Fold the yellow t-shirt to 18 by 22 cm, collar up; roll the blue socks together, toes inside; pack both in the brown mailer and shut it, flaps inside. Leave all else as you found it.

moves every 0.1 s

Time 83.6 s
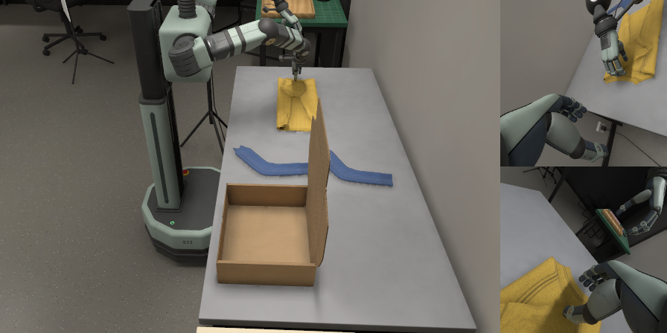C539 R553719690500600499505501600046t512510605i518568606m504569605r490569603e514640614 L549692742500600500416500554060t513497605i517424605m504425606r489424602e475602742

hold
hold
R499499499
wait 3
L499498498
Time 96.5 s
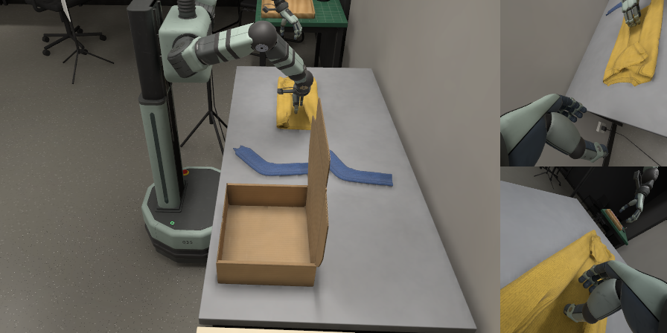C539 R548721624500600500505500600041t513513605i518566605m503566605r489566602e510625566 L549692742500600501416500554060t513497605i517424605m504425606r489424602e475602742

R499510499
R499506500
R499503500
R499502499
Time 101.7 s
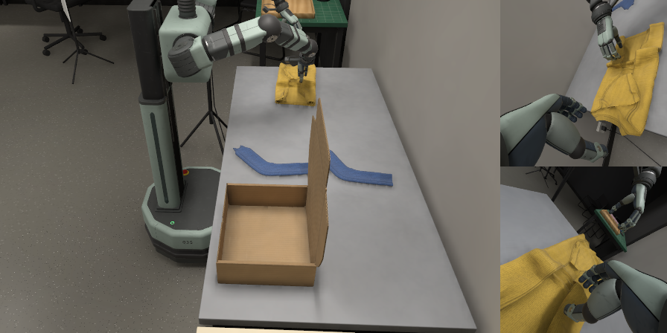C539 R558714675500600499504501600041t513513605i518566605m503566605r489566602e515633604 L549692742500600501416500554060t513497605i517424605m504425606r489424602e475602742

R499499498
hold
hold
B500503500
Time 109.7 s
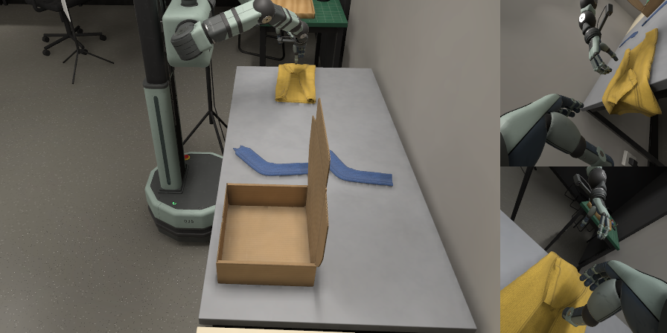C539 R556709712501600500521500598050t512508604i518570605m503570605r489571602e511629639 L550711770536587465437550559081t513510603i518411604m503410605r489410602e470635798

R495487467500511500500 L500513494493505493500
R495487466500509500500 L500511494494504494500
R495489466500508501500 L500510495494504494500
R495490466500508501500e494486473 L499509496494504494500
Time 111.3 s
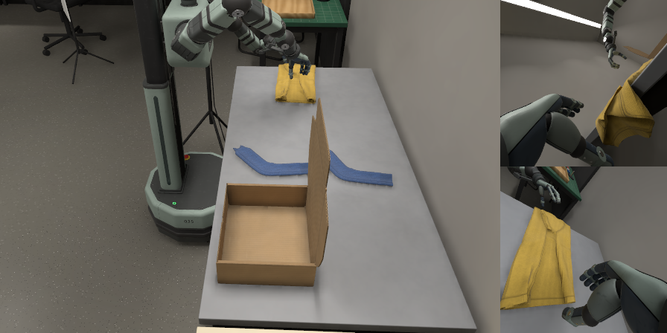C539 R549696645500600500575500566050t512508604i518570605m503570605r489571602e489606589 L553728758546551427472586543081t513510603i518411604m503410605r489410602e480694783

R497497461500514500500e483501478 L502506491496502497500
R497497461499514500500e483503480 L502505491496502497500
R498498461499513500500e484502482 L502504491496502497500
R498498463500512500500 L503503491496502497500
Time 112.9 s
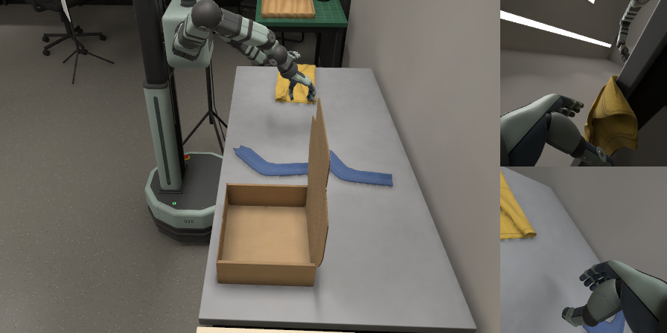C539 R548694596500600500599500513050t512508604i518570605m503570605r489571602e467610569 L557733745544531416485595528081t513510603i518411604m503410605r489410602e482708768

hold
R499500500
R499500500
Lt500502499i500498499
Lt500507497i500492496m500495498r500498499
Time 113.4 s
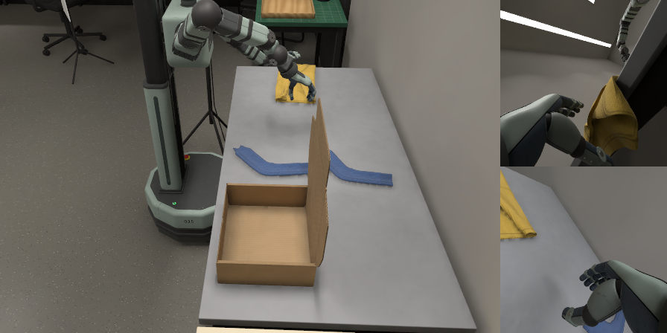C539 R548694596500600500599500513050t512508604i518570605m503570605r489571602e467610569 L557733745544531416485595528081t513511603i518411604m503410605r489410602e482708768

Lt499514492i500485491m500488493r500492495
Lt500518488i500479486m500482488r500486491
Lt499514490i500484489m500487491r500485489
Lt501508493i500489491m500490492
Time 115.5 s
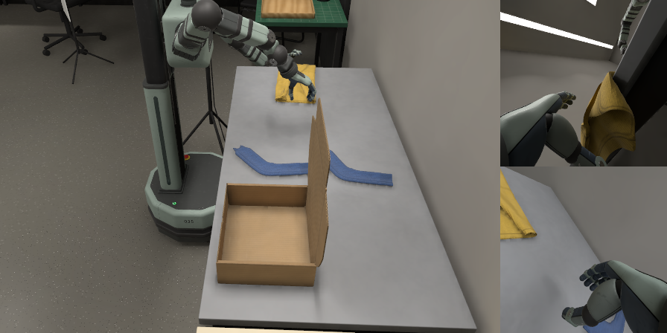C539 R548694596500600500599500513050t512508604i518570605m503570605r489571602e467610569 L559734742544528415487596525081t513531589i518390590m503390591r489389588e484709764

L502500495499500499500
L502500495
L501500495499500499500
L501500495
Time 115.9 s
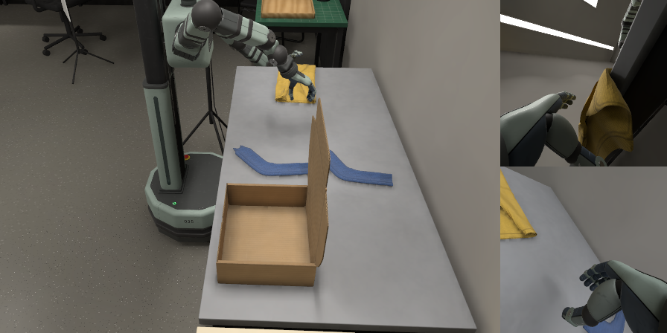C539 R548694596500600500599500513050t512508604i518570605m503570605r489571602e467610569 L560734740544526414489597523081t513531589i518390590m503390591r489389588e485709762

L501499495499500500500
L501499494499500500500
L501499494499500499500
L501499495
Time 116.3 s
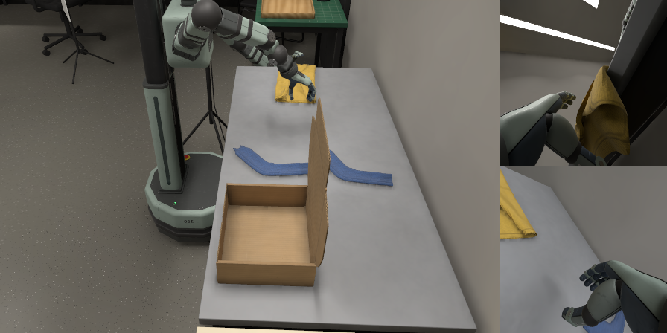C539 R548694596500600500599500513050t512508604i518570605m503570605r489571602e467610569 L561734737544524414489597522081t513531589i518390590m503390591r489389588e486710761

L501499495
L500499494
L500499494
L500499495
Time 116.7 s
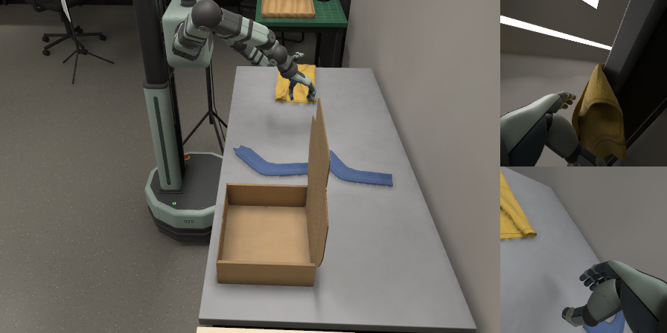C539 R548694596500600500599500513050t512508604i518570605m503570605r489571602e467610569 L562734735544524414489597522081t513531589i518390590m503390591r489389588e487710760

L500499495
L500499494
L501499494
L500498494
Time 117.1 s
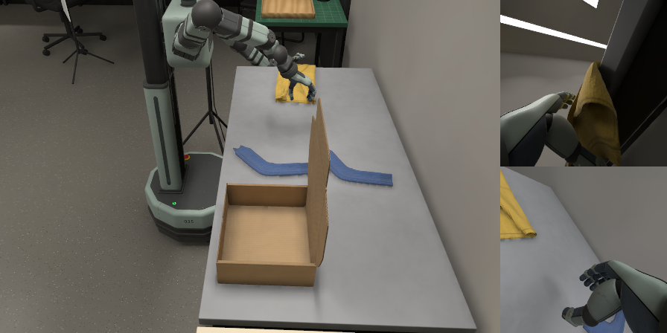C539 R548694596500600500599500513050t512508604i518570605m503570605r489571602e467610569 L562734733544524414489597522081t513531589i518390590m503390591r489389588e487710759

L500498494
L500499495
L500499495
L500498495
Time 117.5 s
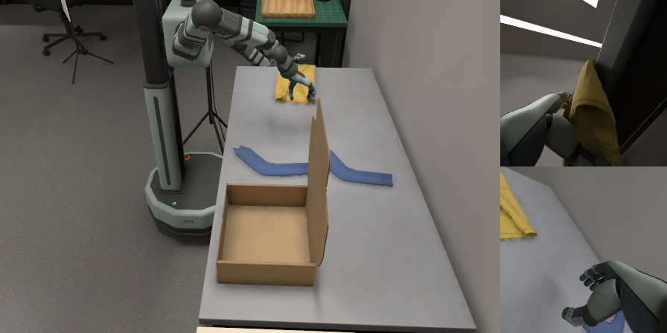C539 R548694596500600500599500513050t512508604i518570605m503570605r489571602e467610569 L563734730544524414489597522081t513531589i518390590m503390591r489389588e487710759

L500496495
L500495496
L499495496
L499495497
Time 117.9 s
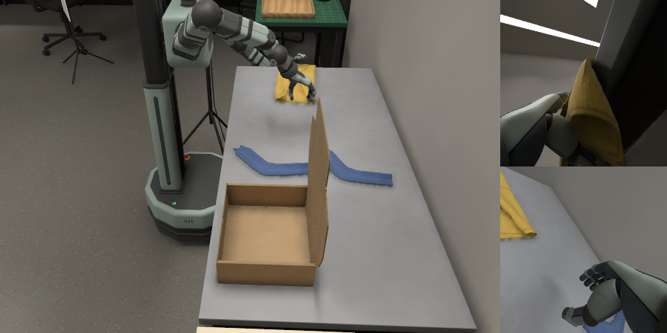C539 R548694596500600500599500513050t512508604i518570605m503570605r489571602e467610569 L563733728544524414489597522081t513531589i518390590m503390591r489389588e487710759

hold
hold
hold
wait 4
L498499501499499500500t500498503i500505504m500503503r500503502
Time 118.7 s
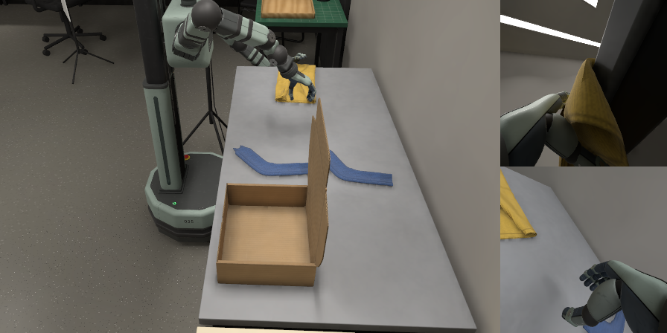C539 R548694596500600500599500513050t512508604i518570605m503570605r489571602e467610569 L563732728544524414489597522081t513531589i518390590m503390591r489389588e486710760

Lt500494505i500508506m500507505r500506505
L498498501t500491508i500511508m500510507r500509507
L498498502t500490508i500511508m500511508r500511508
L497499503i500511507m500511507r500511508
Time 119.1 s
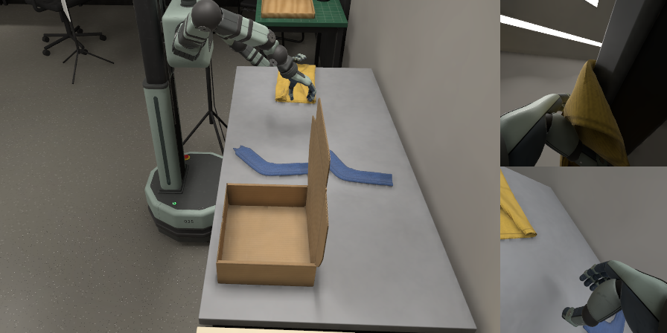C539 R548694596500600500599500513050t512508604i518570605m503570605r489571602e467610569 L563732729545524414489597521081t513523596i518400598m503399598r489398595e486710760

Lt500495503i500512507m500511507r500512507
L498499502t500495502i500507504m500505503r500510505
L498499502t500494503i500506503m500505503r500505503
L498499502t500493503i500505501m500505501r500504501
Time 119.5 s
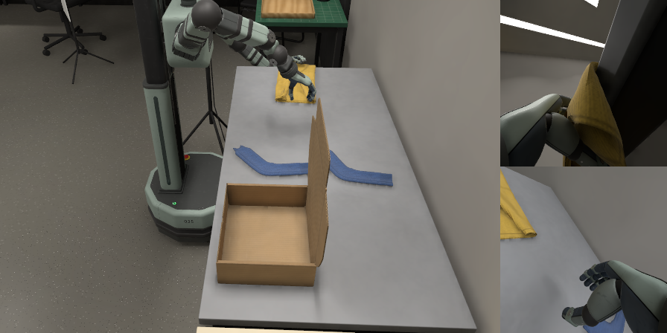C539 R548694596500600500599500513050t512508604i518570605m503570605r489571602e467610569 L562732730545524414489597521081t513517600i518410604m503408604r489409602e485710761

L498499502t500493503i500504501m500505501r500504500
Lt500494502m500505500
hold
Li500502500m500503500r500502500
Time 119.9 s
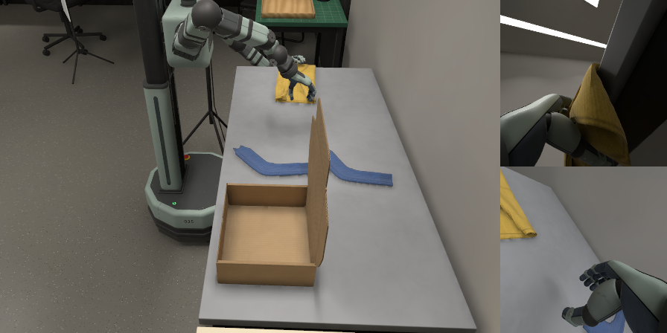C539 R548694596500600500599500513050t512508604i518570605m503570605r489571602e467610569 L562732730545524414489597521081t513508604i517414605m504414605r489414602e485710761

L500499500t500499500i500503500m500503500r500502500
L499499501t500496501i500504500m500504500r500504500
L498499504t500494501m500501500r500505500
L497498507t500484502i500507501m500504500r500507500
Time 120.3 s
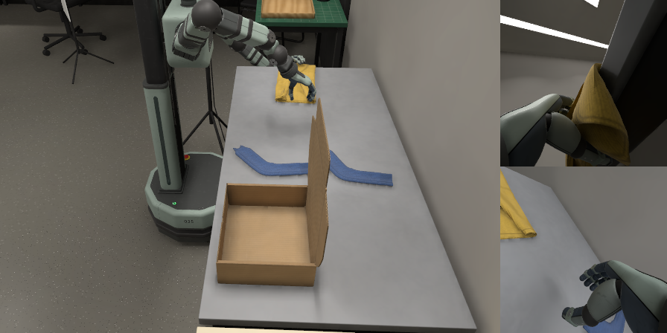C539 R548694596500600500599500513050t512508604i518570605m503570605r489571602e467610569 L562732731545524414489597521073t513504605i517419605m504418605r489419602e485710761

L497498508t499497500i500501500m500502500r500501500
L497498508t500493501i500506501m500504501r500503500
L497498507t500504499i500500499m500502500
L497497506t500499499i500504500m500505500r500506500
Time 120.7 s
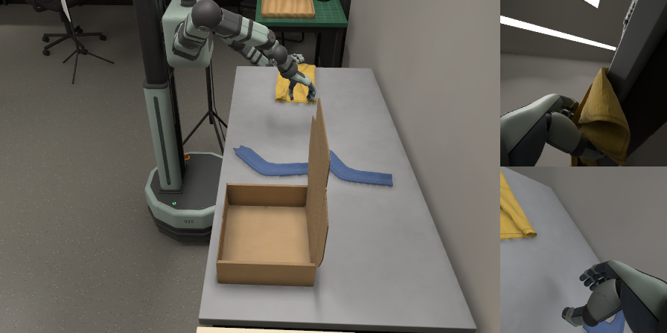C539 R548694596500600500599500513050t512508604i518570605m503570605r489571602e467610569 L561731735545524414489597521063t513498605i517423605m504421605r489422602e484710763

L497496504501500501500t500499499i500503500m500505500r500506500
L498496504503500501500t500497500i500505500m500505500r500506500
L498495504503500501500t500495500i500504500m500505500
L498494503502500501500t500491500i500503500m500502500r500503500e501495505
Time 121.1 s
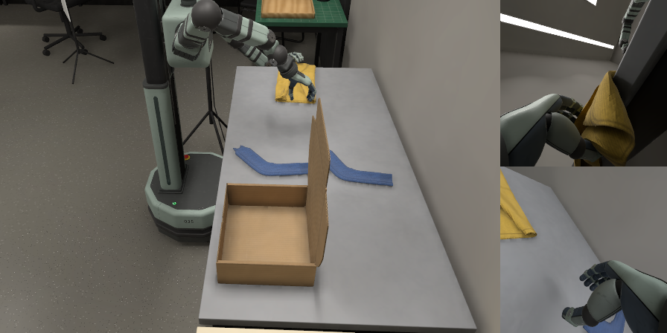C539 R548694596500600500599500513050t512508604i518570605m503570605r489571602e467610569 L560730736545527415487596524055t513495605i517428605m504427605r490429602e483708766

L498495502502500502500t501474497i500512499m500507499r500503500
L498495501502500502500t500499500i500501500m500502500r500500501
Lr500499500
hold
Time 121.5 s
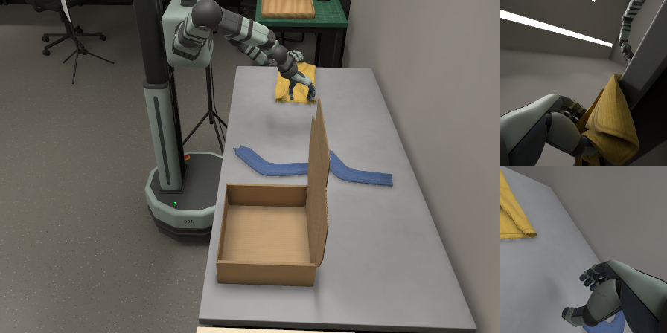C539 R548694596500600500599500513050t512508604i518570605m503570605r489571602e468610569 L560728737544530416485595526043t513487605i517432605m504430605r490430602e483706769

hold
Lt500495500i500505500m500504500r500504500
Lt500495500i500505500m500505500r500505500
Lr500505500
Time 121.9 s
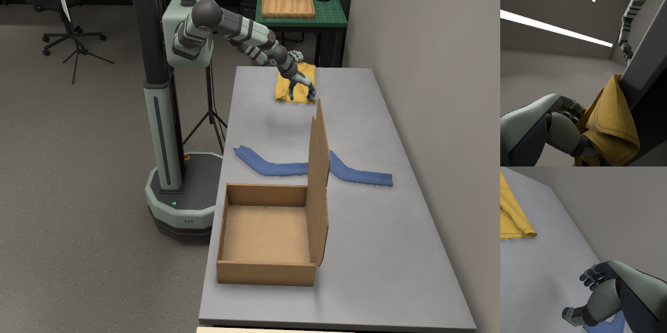C539 R548694596500600500599500513050t512508604i518570605m503570605r489571602e468610569 L560729737544530415485595526043t513488605i517433605m504433605r490432602e483706769

Lt500496500i500505500m500505500r500505500
Lt500496500i500505500m500505500r500505500
Lt500496500i500505500m500505500r500505500
Lt500496500i500505500m500505500r500505500
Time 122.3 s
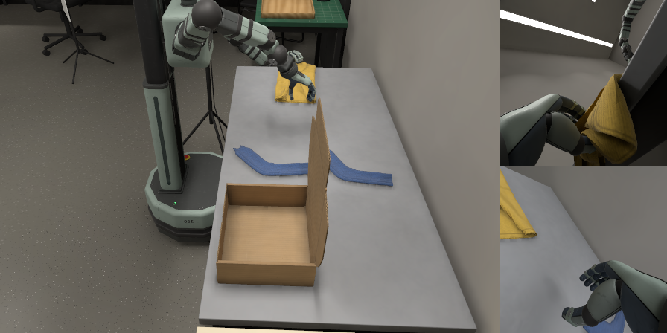C539 R548694596500600500599500513050t512508604i518570605m503570605r489571602e468610569 L560729737544530415485595526033t513484605i517439605m504439605r490438602e483706769

Lt500496500i500505500m500505500r500505500
Lt500495500i500505500m500505500r500505500
Lt500495500i500506500m500505500r500505500
Lt500495500i500506500m500505500r500505500
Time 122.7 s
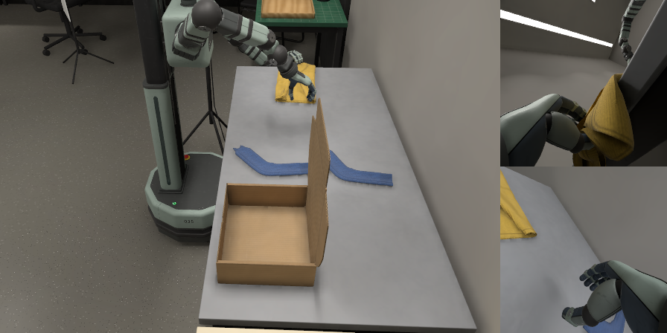C539 R548694596500600500599500513050t512508604i518570605m503570605r489571602e468610569 L560729737544530415485595526021t513479605i517445606m504445605r490445602e483706769

Lt500495500i500506500m500505500r500505500
Lt500495500i500506500m500505500r500505500
Lt500495500i500506500m500505500r500505500
Lt500494500i500507500m500505500r500505500
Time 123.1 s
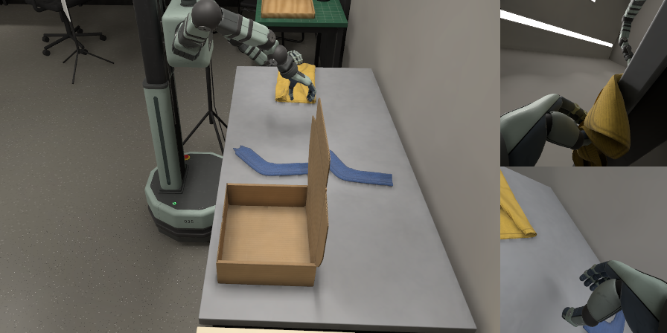C539 R548694596500600500599500513050t512508604i518570605m503570605r489571602e468610569 L560728737544530415485595526010t513473605i517450606m504451605r490451602e483706769

Lt500494500i500508499m500505500r500505500
Lt500494500i500509498m500505500r500505500
Lt500493499i500505498m500506499r500505500
Lt500492499m500506499r500505500
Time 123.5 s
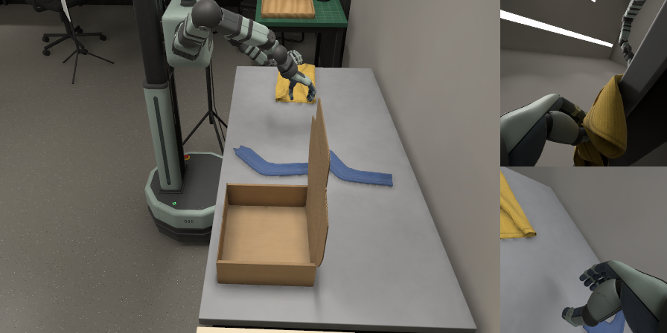C539 R548694596500600500599500513050t512508604i518570605m503570605r489571602e468610569 L560728737544530415486595526004t513471606i518453607m504455606r489456602e483706769

L499500499t500496499m500507499r500506500
Li500504499
Lt501479492i499513495m500506496
Lt504464482i498522490m501510493
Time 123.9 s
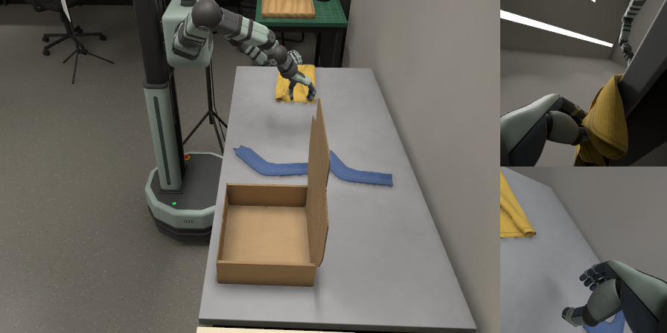C539 R548694596500600500599500513050t512508604i518570605m503570605r489571602e468610569 L560728737544530415486595526002t513470605i518453606m503457607r489461603e483706769

Lt506455471i497528485m501513491
hold
Lt506458472
hold
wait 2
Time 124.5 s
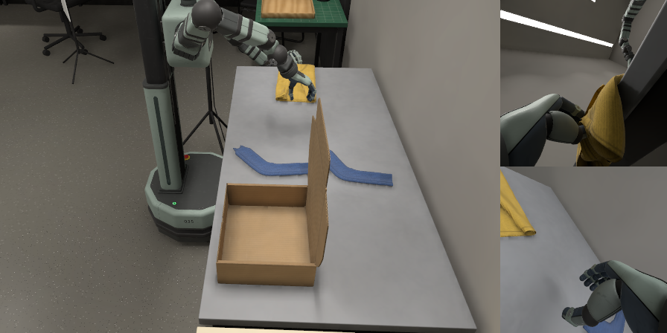C539 R548694596500600500599500513050t512508604i518570605m503570605r489571602e468610569 L560728737544530415486595526000t513467605i518454606m503455606r489461603e483706769

hold
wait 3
L500493498504501499500
L499487498506501499500e503481520
L498484498507500499500e502472529
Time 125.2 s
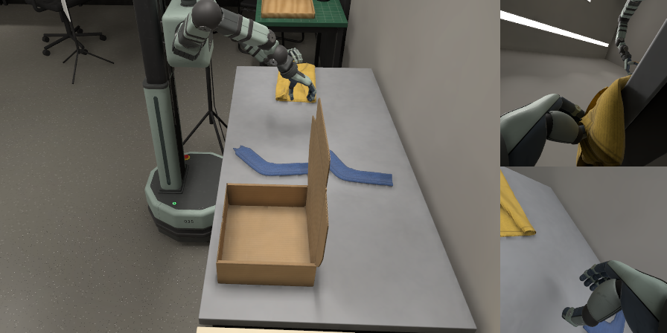C539 R548694596500600500599500513050t512508604i518570605m503570605r489571602e468610569 L560725736544534417487594532000t513468605i518454606m503455606r489461603e484702773

L497482499507500499500e504465529
L497480498508500499500e507459527
L497481496509500499500
L497481493511499499500
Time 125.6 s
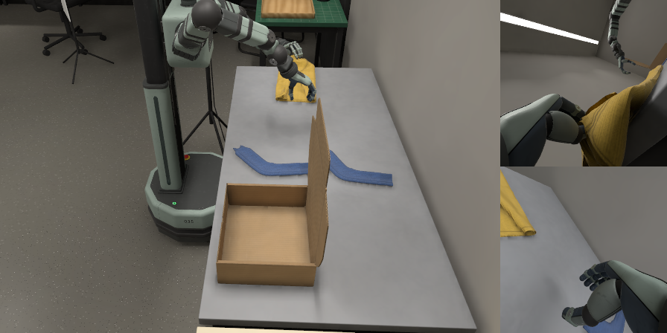C539 R548694596500600500599500513050t512508604i518570605m503570605r489571602e467610569 L560718735545542421488590542000t513468605i518454606m503455606r489461603e486685786

L497481489511500499500
L496481486512500499500
L496481484512500499500
L497480483512501498500
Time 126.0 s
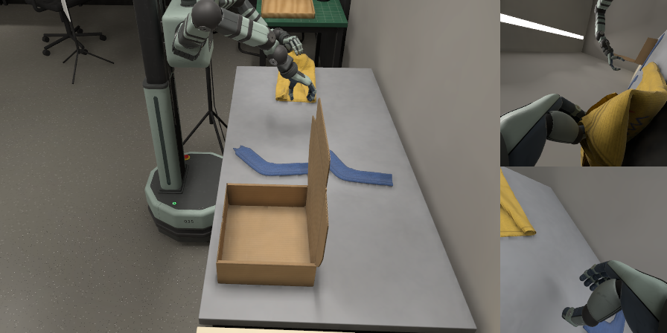C539 R548694596500600500599500513050t512508604i518570605m503570605r489571602e467610569 L559709729546556431490580559000t513468605i518454606m503456606r489461602e484666793

L497479483513501498500
L497479483513500498500
L497480482513500498500
L497482481513501499500
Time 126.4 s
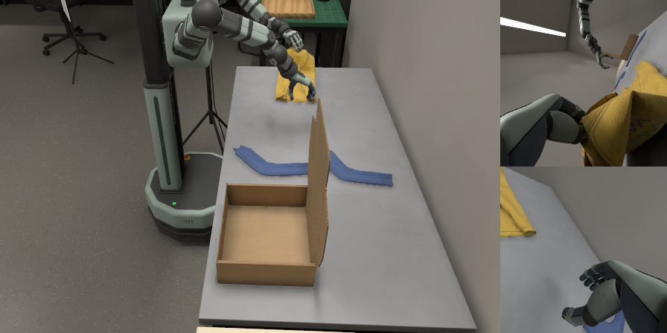C539 R548694596500600500599500513050t512508604i518570605m503570605r489571602e467610569 L558701722548567443492568573000t513468605i518454606m503456606r489461602e481654796

L497484481513501499500
L497487480513500499500
L496489480513500498500
L496491480513501498500
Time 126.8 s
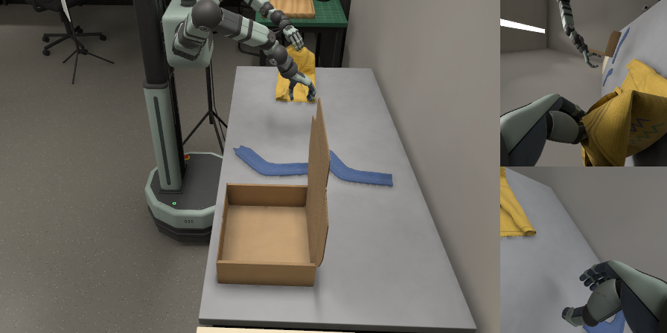C539 R548694596500600500599500513050t512508604i518570605m503570605r489571602e468610569 L557697714550575457494552585000t513468605i518454606m503456606r489461602e481646795

L496492479512501498500
L497494479512500499500
L497495480511500499500
L496495481510500498500
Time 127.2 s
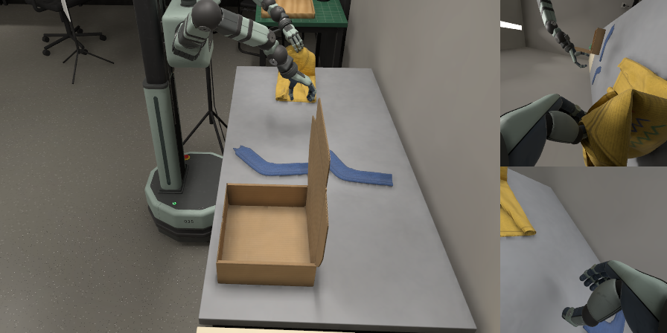C539 R548694596500600500599500513050t512508604i518570605m503570605r489571602e467610569 L556695706552580471495537593000t514468605i518454606m503456606r489461602e486638791

L496496481510500498500
L497497482510500499500
L497497483509500499500
L497498485507500499500e512490486
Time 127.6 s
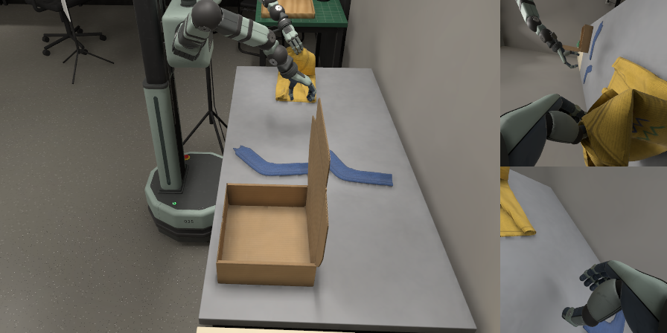C539 R548694596500600500599500513050t512508604i518570605m503570605r489571602e467610569 L554694698554583482495524597000t514468605i518454606m503456606r489461602e491631785

L497498487506500499500
L498499493
hold
hold
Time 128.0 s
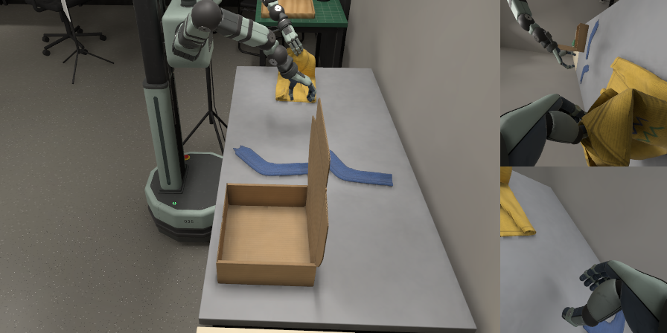C539 R548694596500600500599500513050t512508604i518570605m503570605r489571602e467610569 L554694696554583486495520598000t514468605i518454606m503456606r489461602e494629782

hold
hold
hold
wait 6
L498501493503500500500
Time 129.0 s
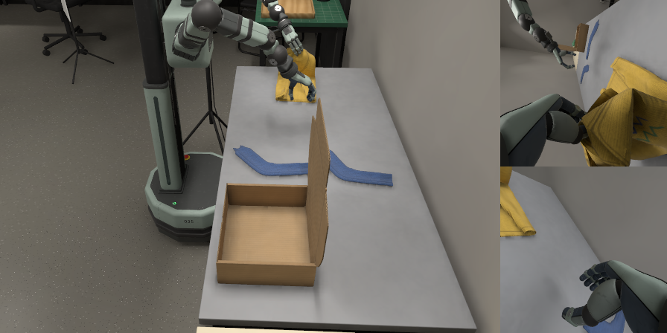C539 R548694596500600500599500513050t512508604i518570605m503570605r489571602e467610569 L554694696554583486495520598000t514468605i518454606m503456606r489461602e494629782

L497502486506500499500
L497503481509500499500
L496505478510500499500
L496507477511500498500
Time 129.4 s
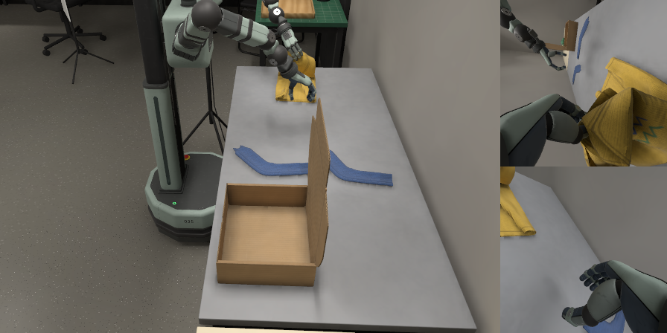C539 R548694596500600500599500513050t512508604i518570605m503570605r489571602e467610569 L553696687555583497496506600000t514468605i518454606m503456606r489461602e500623772

L496509476511500498500
L496510476512500498500
L496512477512500499500
L496513477512500499500
